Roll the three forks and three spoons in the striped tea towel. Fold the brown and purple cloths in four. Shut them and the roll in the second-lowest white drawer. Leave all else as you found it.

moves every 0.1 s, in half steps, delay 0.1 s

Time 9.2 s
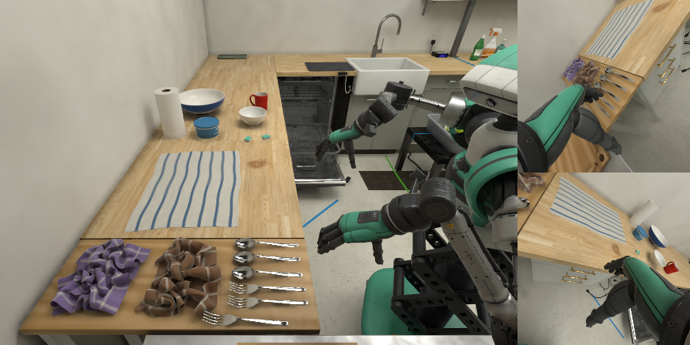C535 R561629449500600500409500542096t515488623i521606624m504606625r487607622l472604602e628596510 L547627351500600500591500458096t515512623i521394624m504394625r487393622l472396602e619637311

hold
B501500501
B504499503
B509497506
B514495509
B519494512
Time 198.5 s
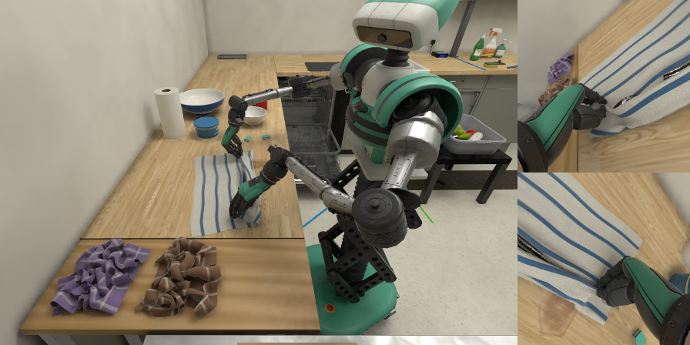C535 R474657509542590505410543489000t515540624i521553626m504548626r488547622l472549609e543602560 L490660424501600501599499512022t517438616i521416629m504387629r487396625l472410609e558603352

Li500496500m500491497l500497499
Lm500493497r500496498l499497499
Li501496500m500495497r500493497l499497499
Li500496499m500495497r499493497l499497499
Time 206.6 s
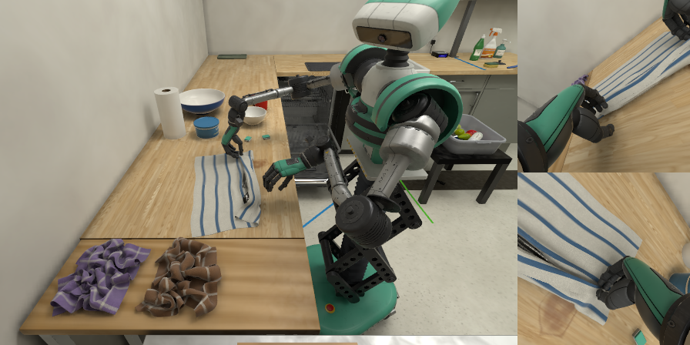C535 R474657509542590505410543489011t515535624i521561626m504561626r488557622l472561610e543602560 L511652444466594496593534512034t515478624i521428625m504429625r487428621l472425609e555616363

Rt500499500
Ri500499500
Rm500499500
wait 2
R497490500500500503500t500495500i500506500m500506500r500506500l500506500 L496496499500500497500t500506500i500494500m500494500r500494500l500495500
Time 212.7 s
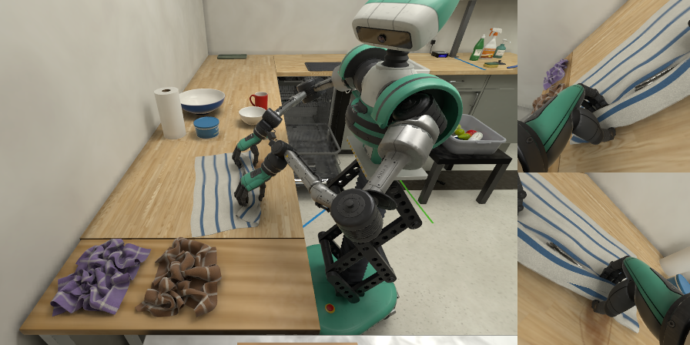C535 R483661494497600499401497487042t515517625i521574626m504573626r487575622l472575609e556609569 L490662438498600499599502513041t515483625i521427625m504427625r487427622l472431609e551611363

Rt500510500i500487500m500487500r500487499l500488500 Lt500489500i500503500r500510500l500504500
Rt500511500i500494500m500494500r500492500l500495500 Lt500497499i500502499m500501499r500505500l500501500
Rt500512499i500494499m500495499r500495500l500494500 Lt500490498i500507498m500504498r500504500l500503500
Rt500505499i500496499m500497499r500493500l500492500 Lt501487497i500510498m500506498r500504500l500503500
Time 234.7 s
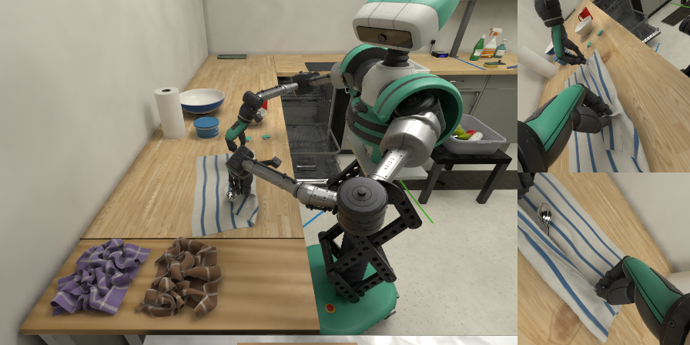C535 R475648498516599506407517468000t515540625i523549625m503547625r487547622l472549610e547600566 L485651434500600500507500400000t515462625i523448626m504449626r487453622l472451609e549599357

R473488500497508506500 L476488497
R469490498497508506500 L472488496
R467492497499508507500 L472490496
R467494497499508507500 L472494496
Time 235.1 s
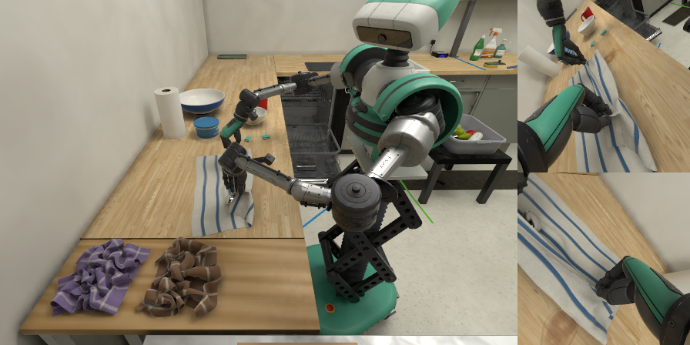C535 R470646498513599504405514472000t515540625i523549625m503547625r487547622l472549610e545600564 L480648434500600500507500400000t515462625i523448626m504449626r487453622l472451609e546598360

R470496497498508509500 L472496496
R472500498498508509500 L473498497
R474504498498508509500 L472502498
R473510497499506507500 L470506497
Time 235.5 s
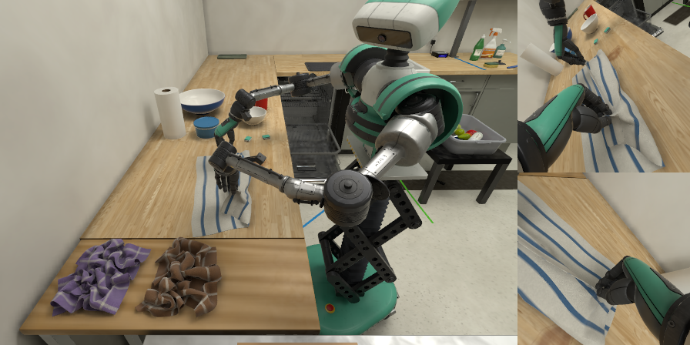C535 R463645497508600502403508478000t515540625i523549625m503547625r487547622l472549610e543600561 L474647433500600500507500400000t515462625i523448626m504449626r487453622l472451609e543598363

R474514495499506507500 L472508496
R476516497499506507500 L472510496e484496518
R481516497499504507500e495502493 L477510498
R484512499499504507500 L483508498
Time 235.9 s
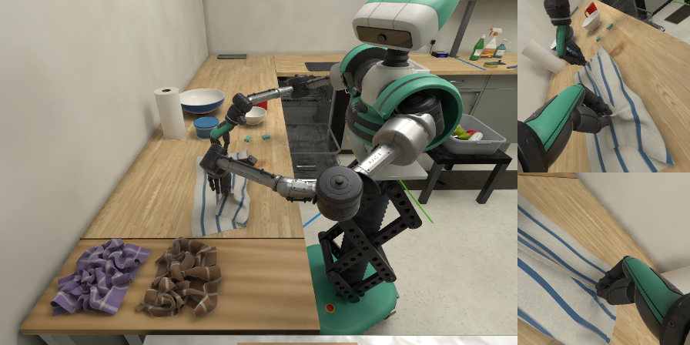C535 R457648496503600500402503482000t515540625i522549625m503547625r487547622l472549610e542602559 L468649433501600500507500400000t515462625i523448626m504449626r487453622l472451609e539598368

R492504500 L493506499
hold
hold
hold
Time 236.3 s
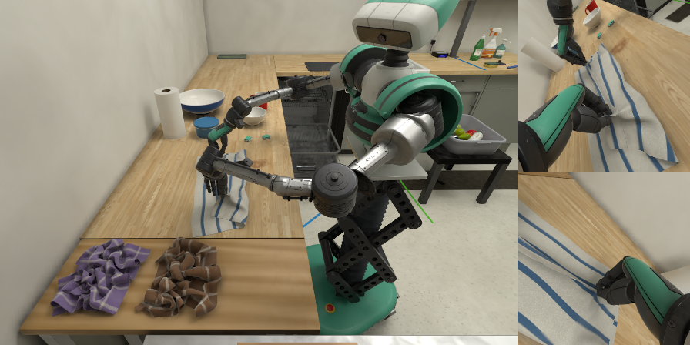C535 R455650496500600500401500484000t515540625i522549625m503547625r487547622l472549610e542602558 L466651432500600500507500400000t515462625i523448626m504449626r487453622l472451609e538598369

hold
hold
L500498500
hold
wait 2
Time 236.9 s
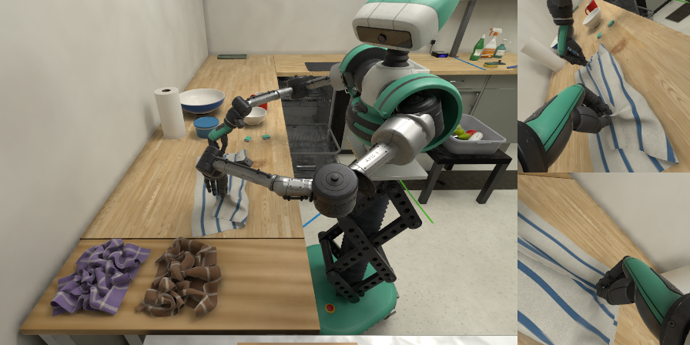C535 R455650496500600500401500484000t515540625i522549625m503547625r487547622l472549610e542602558 L466651432500600500507500400000t515462625i523448626m504449626r487453622l472451609e538598369

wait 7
R499504499 L496504499
R496508499 L493508499
R494516500 L490512499
R494520500 L487516499
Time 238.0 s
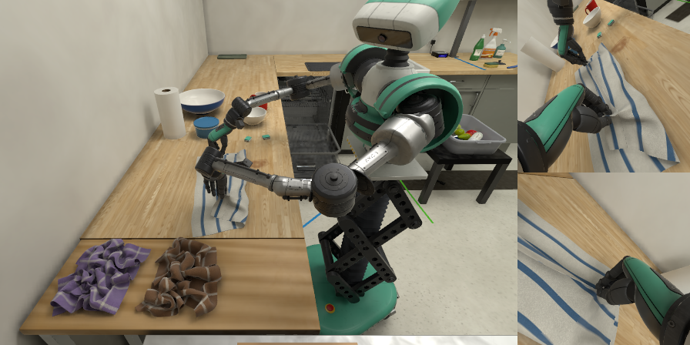C535 R455651496500600500401500484000t515540625i522549625m503547625r487547622l472549610e542602558 L465651432500600500507500400000t515462625i523448626m504449626r487453622l472451609e538599370

R496522499 L487520499
R496522499 L490522499
R497522500 L493522499
R497522500 L494522497
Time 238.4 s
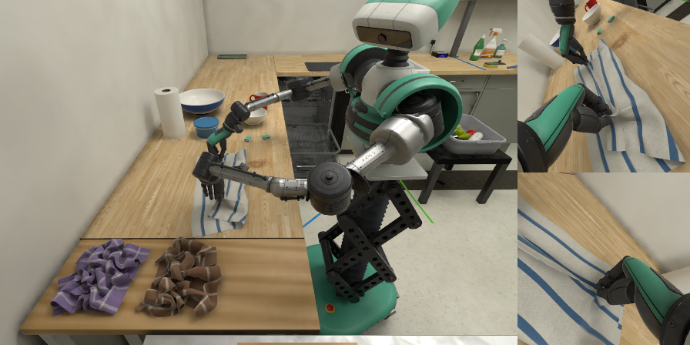C535 R454655496500600500401500484000t515540625i522549625m503547625r487547622l472549610e542604556 L463655432500600500507500400000t515462625i523448626m504449626r487453622l472451609e536600373

R499518501 L494518497
R500512500 L496512499
R500506500
L500502500
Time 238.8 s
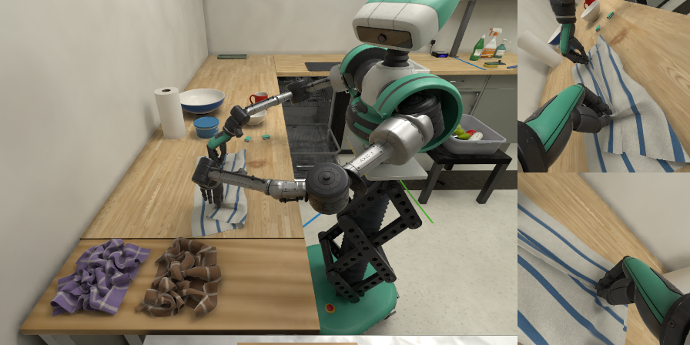C535 R453659496500600500401500484000t515540625i522549625m503547625r487547622l472549610e542605556 L462659432500600500507500400000t515461625i523448626m504449626r487453622l472451609e536601375

hold
hold
hold
Rt502519493r500501500 Lt502480493i497513495r500499500l500499500
Rt501507497i499501500m500507501r499510502l497509502 Lt500495499i498499501m500492502r499488504l496488503
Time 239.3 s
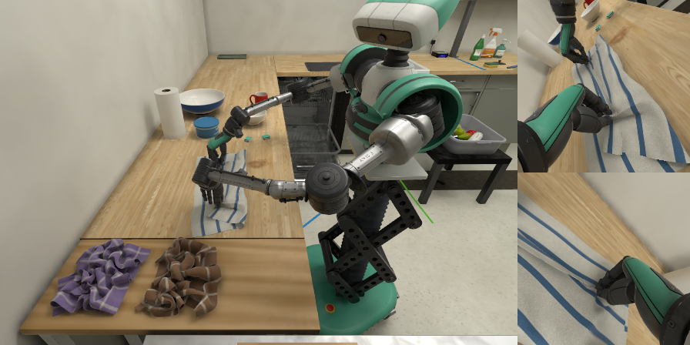C535 R453659496500600500401500484000t515540625i522549625m503547625r487547622l472549610e542606555 L462660432500600500507500400000t515461625i523448626m504450626r487453622l472451609e536601375

Rt500483501i501523503m500526503r498524503l498521503 Lt499526502i499471503m499466503r497467505l495466502
Rt500466500i500534501m500537501r497539500l499535500 Lt500547499i501454500m500454501r499452502l499452495
Rt501463499i500536499r501528499l502531498 Lt500548498i499454498m500457498r500457497l502463493
Rt500476499i498522497m501515498l502520497 Lt500529496m501475496r503474496l504479492
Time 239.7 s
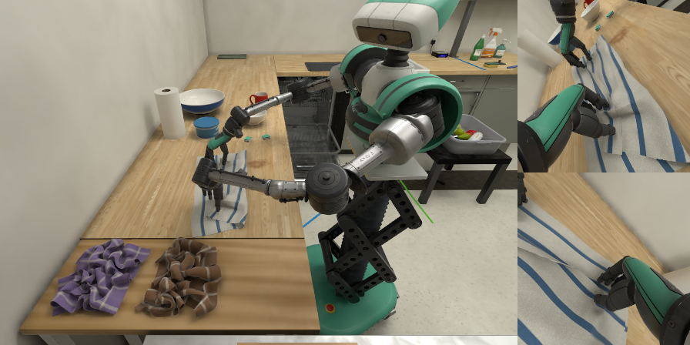C535 R453659496500600500401500484040t515520626i523573629m503576627r485577624l470576612e542606556 L462660432500600500507500400063t515492627i523416629m503412629r485414626l468411610e536601375

Rt500491499i499511498m501509499r502508498l502508498 Li498488497r502488496l503491495
Ri499504499l501504499 Lr501495498
Ll501498499
Ll500499500
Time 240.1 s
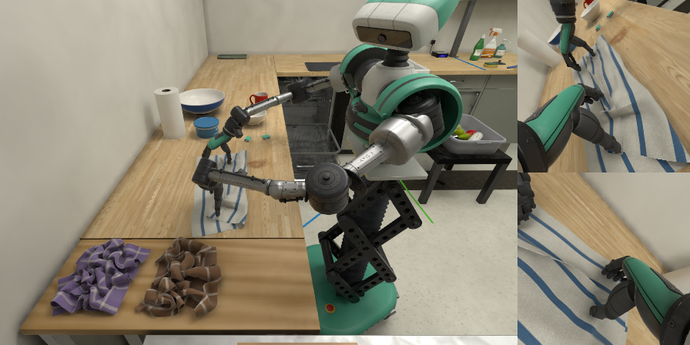C535 R453659496500600500401500484070t515504625i521589626m504589626r487589621l472590609e542606556 L462660432500600500507500400096t515510624i521396625m504396625r487396622l472397603e536601375

hold
hold
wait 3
R500496500 L501496499
R500488500 L500490497500498500500
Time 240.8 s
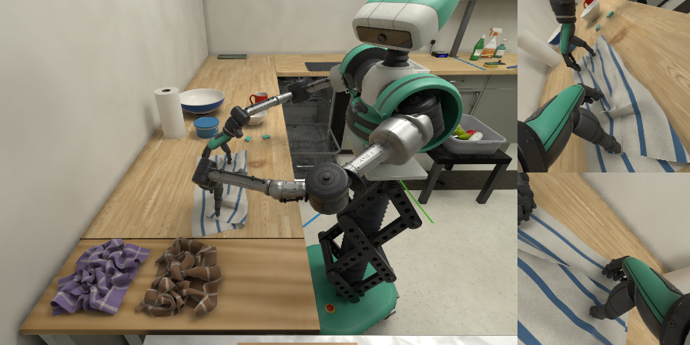C535 R453659496500600500401500484070t515504625i521589625m504589626r487590621l473590609e542606556 L462660432500600500507500400096t515511623i521397625m504395625r487395622l472397603e536601375

R501470501 L501470499500492500500
R504454501 L503454500500488500500
R507454501 L503454500501484501500
R508464500 L504464498501480501500
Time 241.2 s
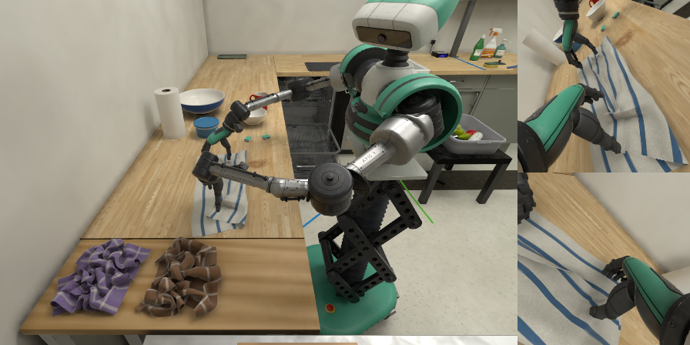C535 R454652496500600500401500484070t515504625i521589625m504589626r487590621l473590609e542604557 L462653431500600500513500401096t515511623i521397625m504395625r487395622l472397603e537600372

R508478500499502501500 L506478500501472501500
R510484498500502503500 L504486501501466501500e520488467
R511490500500502503500 L506492503503464503500
R511490500500502503500 L507490501503462503500
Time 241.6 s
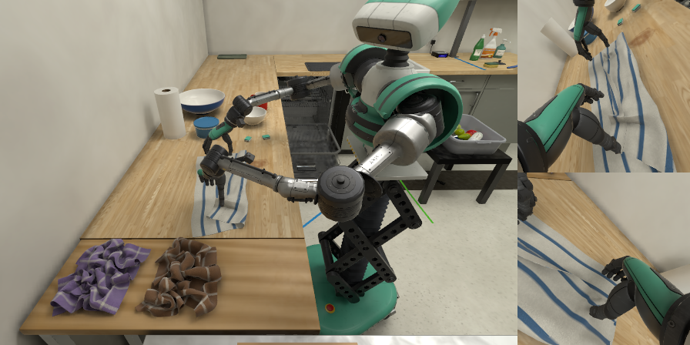C535 R455648496498600500401498485070t515504625i521589625m504589626r487590621l473590609e542603558 L463649432499600501534501406096t515511623i521397625m504395625r487395622l472397603e540598366

R513492501500502503500 L509494502503462503500
R514492499499502504500 L509494502503462503500
R514494499 L509494505503462503500
R514494499500502503500 L509492505502462504500
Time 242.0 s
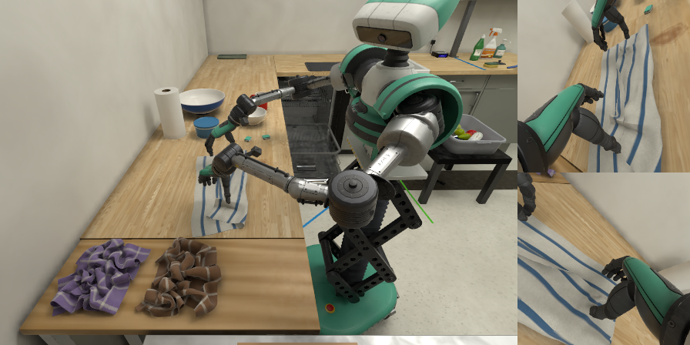C535 R458646496496600499401496486070t515504625i521589625m504589626r487590621l473590609e544603560 L464647432496600502558504419096t515511623i521397625m504395625r487395622l472397603e545596360

R515492498500502503500 L509494505502462504500
R517494499499502504500e508494512 L512496505503462503500
R517494499 L512496508503462503500
R518494501500502503500 L512496508503462503500
